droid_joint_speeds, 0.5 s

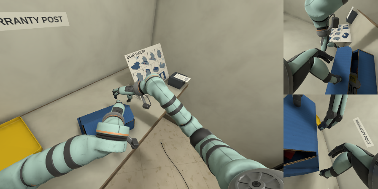R joints 41 39 -7 106 80 -80 -6, 589 -190 132, 44 7 -90, 50 81 30, 50, tips 13 7 105, 17 67 105, 3 72 105. L joints 72 10 -59 109 39 -115 83, 480 -124 152, 53 7 -84, -72 56 -41, 53, tips 13 -6 105, 17 -72 106, 3 -72 105. Torso joints 208. Base. Head -28 30. Camera 163 -45 521, 67 -41 -62, -46 -88 8

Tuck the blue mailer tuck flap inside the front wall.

[0.84, -0.18, -0.36, -1.29, 0.79, -0.62, -0.60, 0.34, 0.000, 0.000, 0.000, 0.001, 0.003, 0.001, 0.000, 0.000, 0.000, 0.00, -0.01, 0.00, 0.00, 0.00, -0.01, 0.00, 0.35, 0.000, 0.000, 0.000, 0.000, 0.000, 0.000, 0.000, 0.000, 0.000, -0.001, 0.000, 0.000, 0.000, 0.00, 0.00]
